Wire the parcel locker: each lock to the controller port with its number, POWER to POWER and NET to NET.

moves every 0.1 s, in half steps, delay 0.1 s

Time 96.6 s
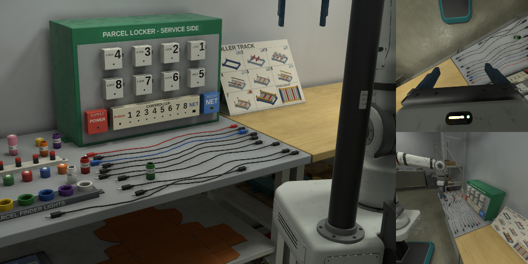C519 R573550611500600499401500485110e598489520

hold
B503500502
B511500506
B521500514
B530501523
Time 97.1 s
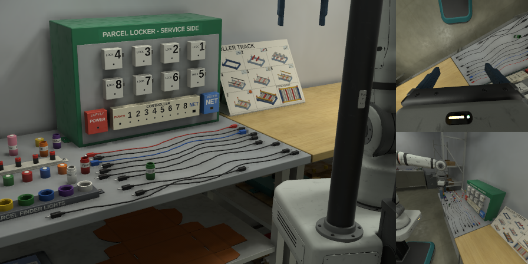C519 R572549614500600500401500485110e597489525

R498502504 B538501531
B544502535
B547502538
B545502538
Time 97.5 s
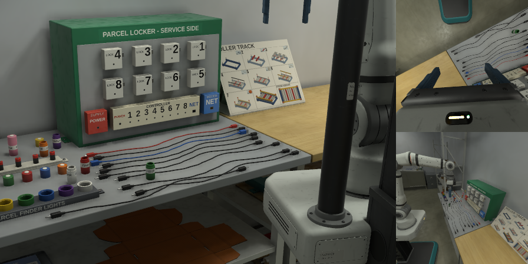C519 R561550629500600499402500478110e592489541

B541503536
B534503530
B526504522
B515505511
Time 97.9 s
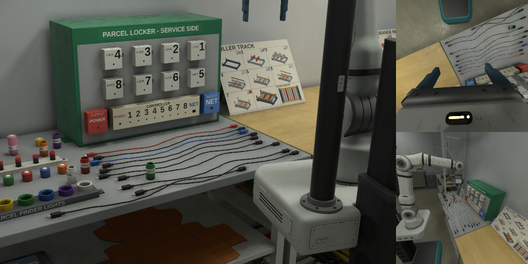C519 R548550640500600499405500470110e587489555

hold
hold
hold
hold
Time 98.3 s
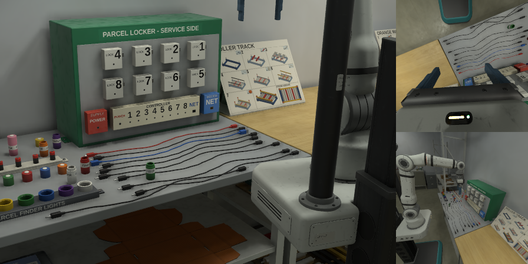C519 R547549641500600500405500469110e586489556

hold
hold
B500500500
R500508500e500508500
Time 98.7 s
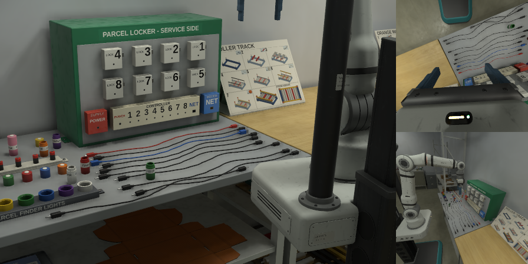C519 R547550641500600499405500469110e586489556

R500526500e500524500
R500540500e500538500
R500548500e500544500
R500552500e500544500
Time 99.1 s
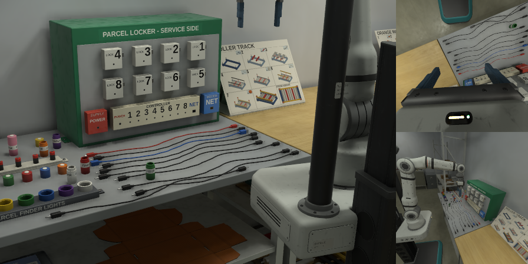C519 R547557641500600500405500469110e586496556

R500548500e500544500
R500534500e500544500
R500516500e500530500
hold
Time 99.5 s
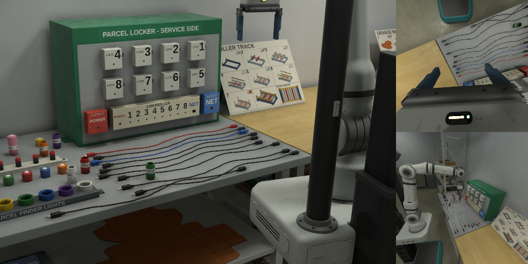C519 R547565641500600499405500469110e586504556

hold
hold
R500502500
R500504500500500500460
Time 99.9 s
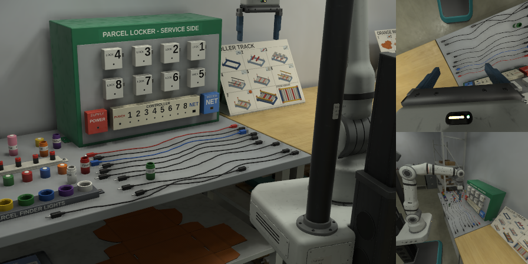C519 R547565641500600499405500469110e586504556

R495518499505496501460
R486536496514492504460
R478558494520486507460
R473576493527484510460
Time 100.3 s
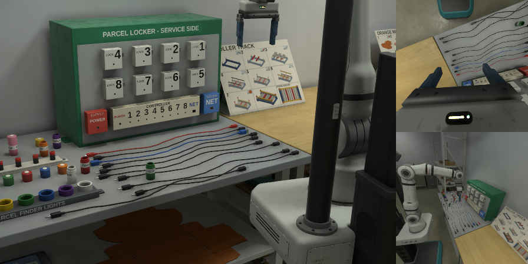C519 R544572641497600508407500464090e587504552

R469588495530482513460
R466590494530480513460
R469586495529480514463
R471576494524482514500
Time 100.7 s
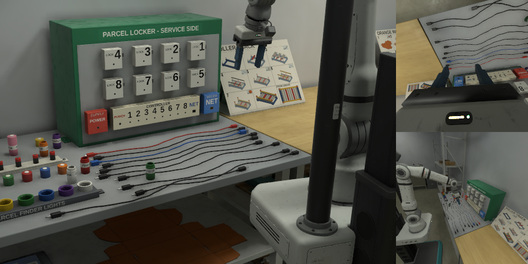C519 R537592639484594529413500451050e590503547

R478560494520486511500
R484544496514490508500
R492524498507496505500
R497508499
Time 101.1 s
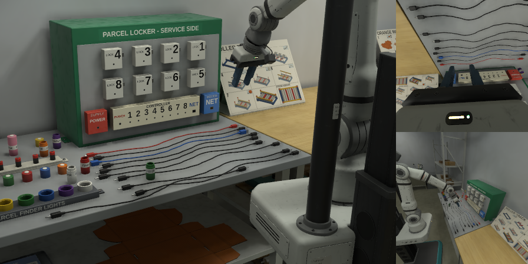C519 R534600638477591535416500446035e590503546

R500500500
hold
R500502504500500500492
R501510518500508500500
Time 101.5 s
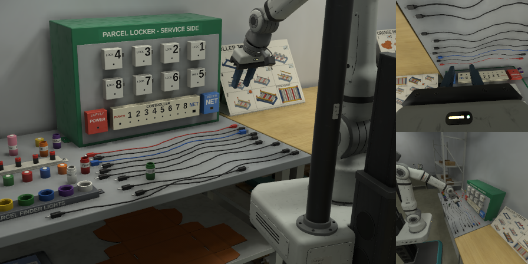C519 R534600638477591536416500446035e590503546

R503520537500518500500
R504532563501530502500
R506540582503538501500
R507548593503542501500
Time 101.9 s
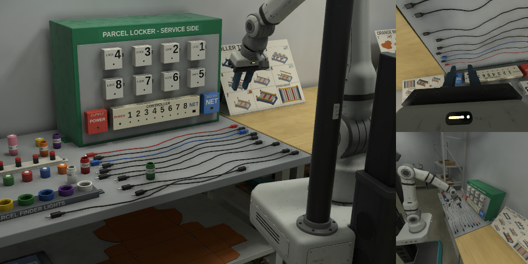C519 R535606650484590540407500463027e584505557

R507552597503546501500
R507552597503548501500
R508552599503546501500
R508554599503546501500
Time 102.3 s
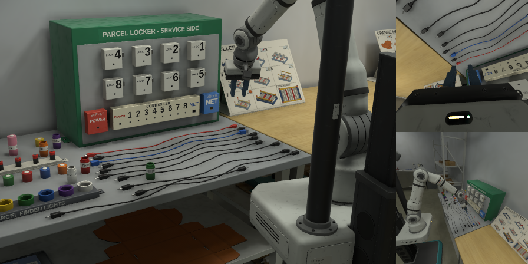C519 R536617670498590544400500495027e574511577

R508554599502548499500
R507556597503548498500
R507558597503546498500
R509562596504544500500
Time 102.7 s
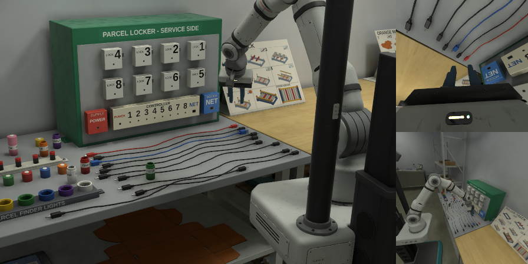C519 R537630691513589543404501528027e565524596

R508566594504544500500
R506564579502538499500
R504560563502530499500
R504548539502520499500
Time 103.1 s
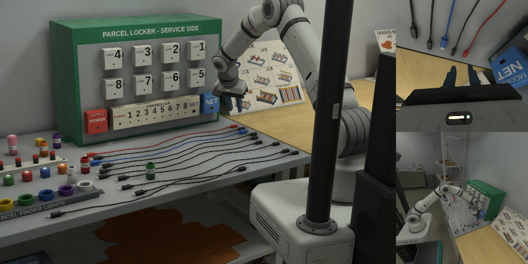C519 R538643707525589539415501553027e558541613

R503538521502510499500
R501522509
hold
hold
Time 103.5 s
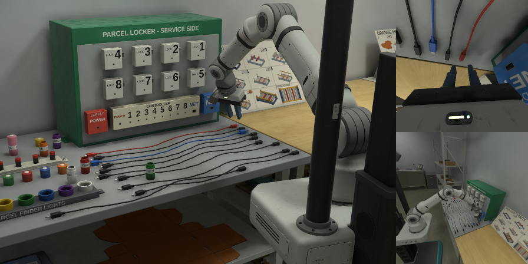C519 R538649710527588538418501557027e557547616

hold
hold
R497520499501510502500
R495540499502518503500
R495546499501514502500
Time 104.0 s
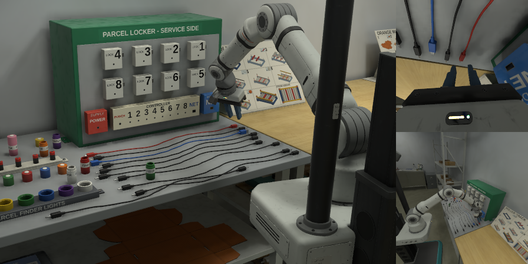C519 R538651710528588537421500561027e555549618

R499534498
R501520497
R500516500
hold
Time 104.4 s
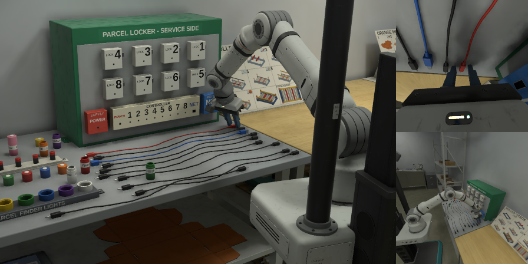C519 R538658710529588536423499564027e554553619

R500504500
hold
hold
R500504500500500500472
hold
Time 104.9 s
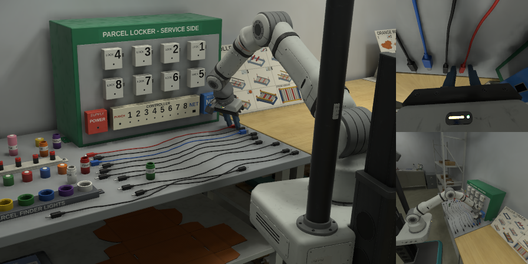C519 R538658710530588536423499564027e554553619

hold
R497504502501500502500
hold
hold
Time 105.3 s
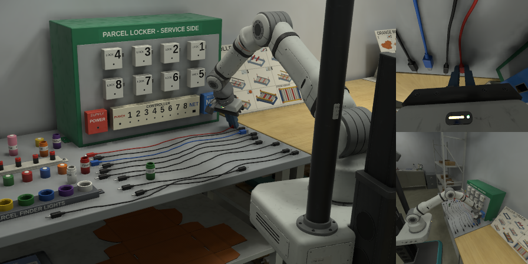C519 R538658710530588536423499564011e554553619

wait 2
R506488490
R512470472
R509444451500494500500
R496432433500488500500
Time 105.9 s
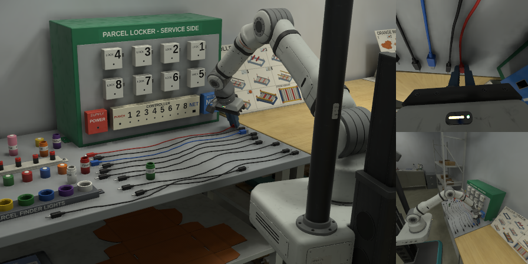C519 R539654706529588537423499564011e556545615

R466434425500478500500
R440442419498470501500
R418454422497464499500
R411464425499462498500
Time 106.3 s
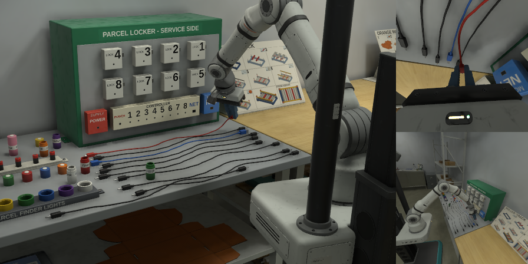C519 R531641690522588541413499549011e556531600

R403474431500462500500
R399480433500462500500
R397484437498460501500
R395488438498460501500
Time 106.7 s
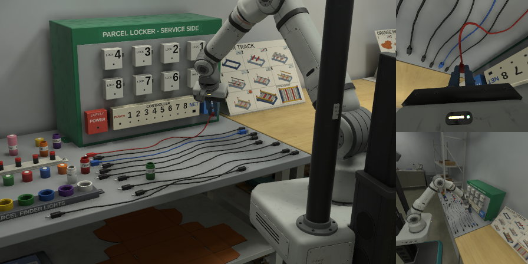C519 R511636676510588546403499523011e551526590

R394492441500460500500
R394498443500460500500
R391502447500460500500
R390504450498462501500
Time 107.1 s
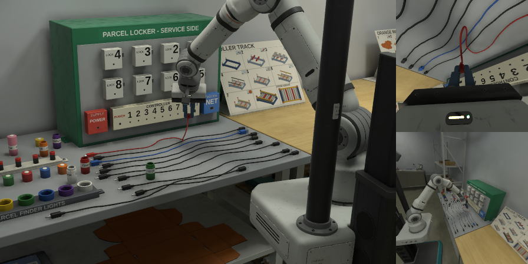C519 R489634663497588547400500494011e545526584

R387506452498462501500
R386510457501460502500
R383514466501460502500
R385516476500464500500
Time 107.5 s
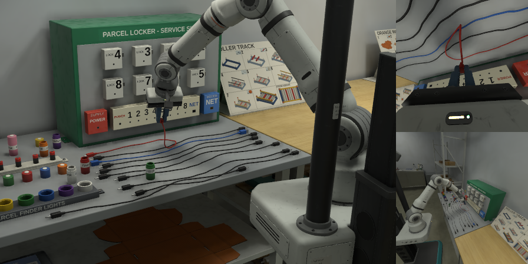C519 R465636653484588544406500467011e536531582

R397518493500470500500
R413518506501476502500
R442514519501486502500
R465510523
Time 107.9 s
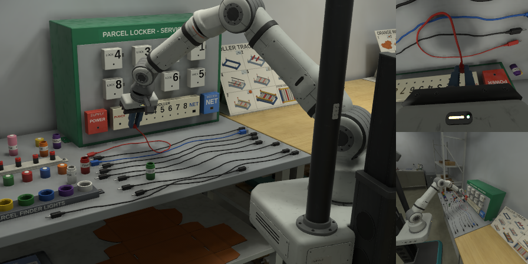C519 R445640651475588540414500448011e527541584

R484506516500498500500
hold
hold
hold
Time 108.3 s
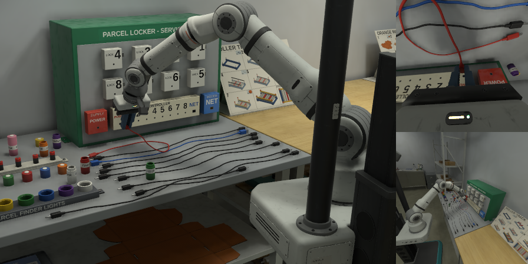C519 R442641654475588540415500447011e525544586

hold
hold
R493500511
R484500521
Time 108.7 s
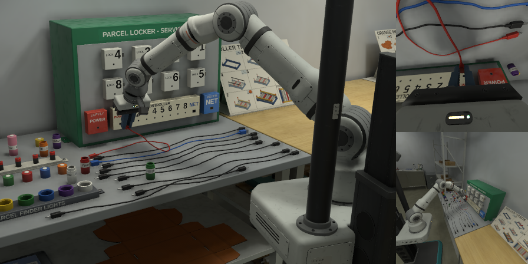C519 R441641655475588540415500447011e525544586

R484502521
R490500515
R494498513
R493500511
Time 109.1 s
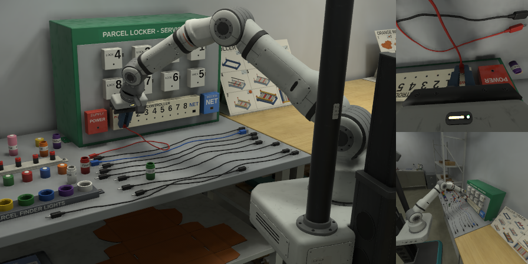C519 R439642658475588539415500447011e523548588

R496500509500500500500
hold
hold
R496500509
R493500516
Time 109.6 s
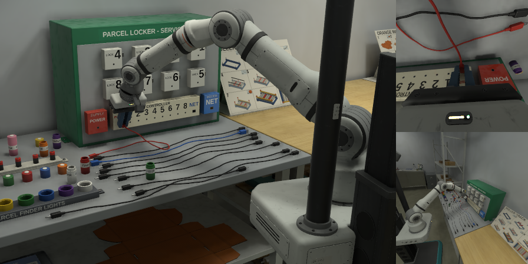C519 R438642658475589539415500447011e523549589

R490500519
R489500520
hold
hold
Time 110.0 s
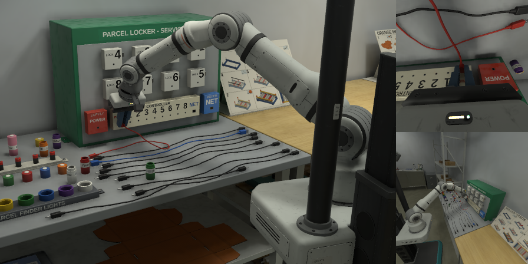C519 R438641660476589538415500447011e522550590

R491500517
R490500519
R496500509
R502500499
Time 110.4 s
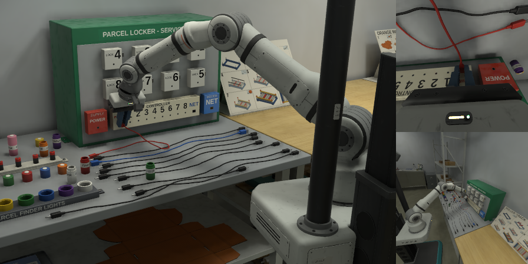C519 R438641660476589538415500447011e522550590

R503500498
hold
hold
R503498498499500498510
hold
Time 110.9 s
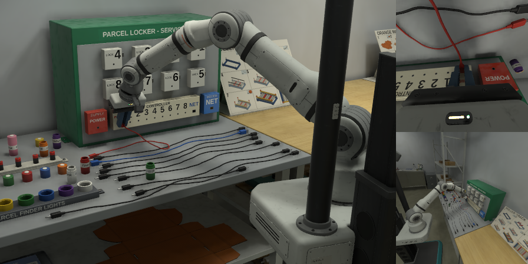C519 R438642660475588539415499447011e523549589

hold
hold
R501498497
R506484487
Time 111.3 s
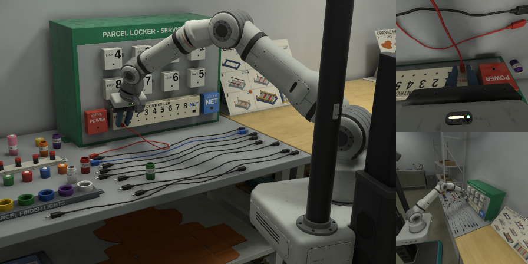C519 R438641660475589539415500447021e523549589

R520466475500502500500
R545456462500508500500
R569458456500516500500
R595468464500526500500
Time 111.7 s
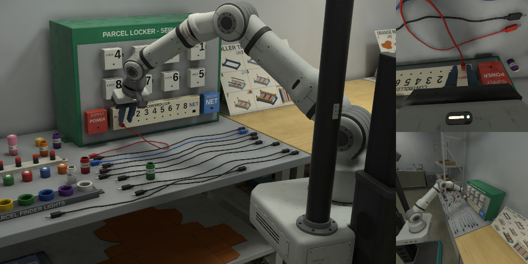C519 R445635654477589540413500450021e529538583

R608480479500534500500
R616488498500540500500
R614492510499542498500
R612496519499544498500
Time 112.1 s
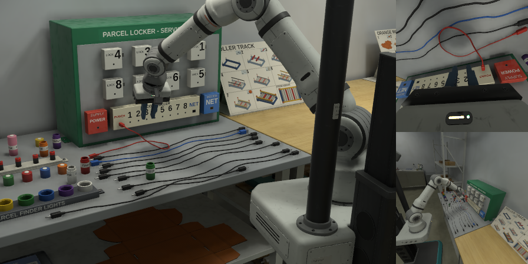C519 R467630651487588545404499473021e540527579

R610498527499546498500
R608500535500546500500
R605502541500546500500
R600504546499546498500
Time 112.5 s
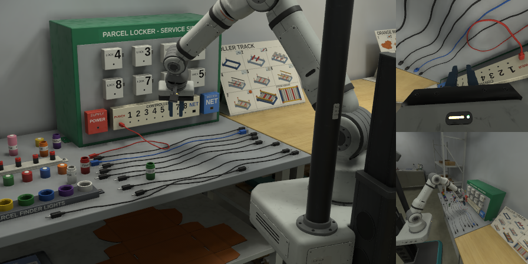C519 R489630658501588547400499505021e547523581

R594506552501546497500
R593510557502546499500
R591512563500546500500
R589512567500546500500
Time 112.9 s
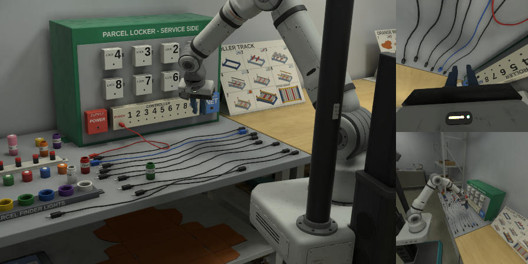C519 R509632669517588543407500537021e551525589

R584514570502544499500
R582518571502544499500
R581524573500544500500
R578530575500544500500
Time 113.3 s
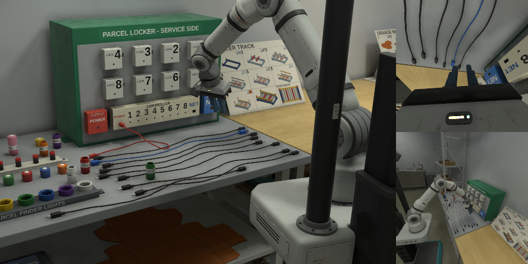C519 R527635684530588536424500565021e553532601

R572534574500542500500
R562540564502536499500
R548544551502528499500
R530542531500518500500
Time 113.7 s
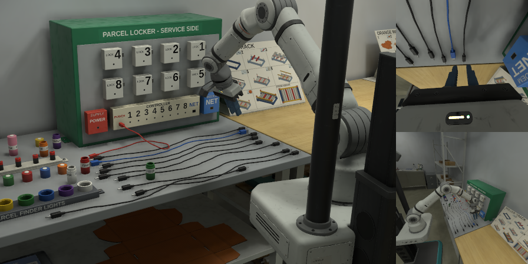C519 R541643698539588526446500584021e555544613

R513534515500508500500
R505518504
R500506500502500499500
hold
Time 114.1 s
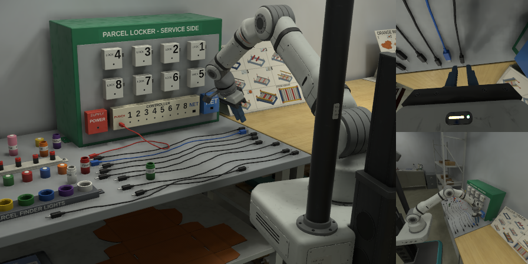C519 R543649702541588523451500587021e555548616

hold
R499516503500498500500
R500532504500494500500
R501538502
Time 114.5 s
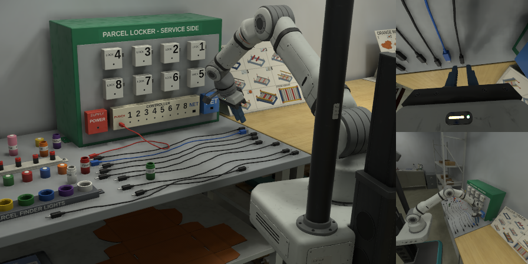C519 R543651702541588524450500587021e555550618

R500530500
R500520500
R500514500
R500506500
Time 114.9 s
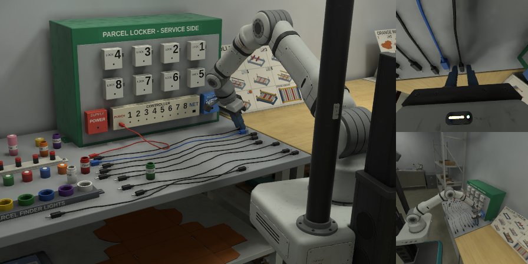C519 R543657702540588524449500586021e554552619

hold
R500500500
hold
R500500500500500500479
hold
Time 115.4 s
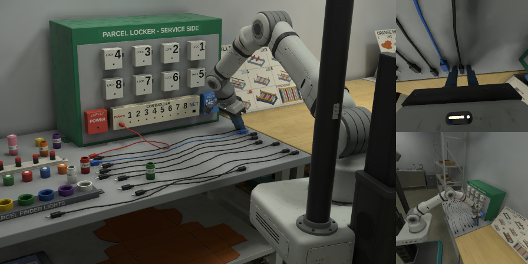C519 R543658702540588524448500586021e554552619

hold
hold
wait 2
R499496498
R494480494500498500500
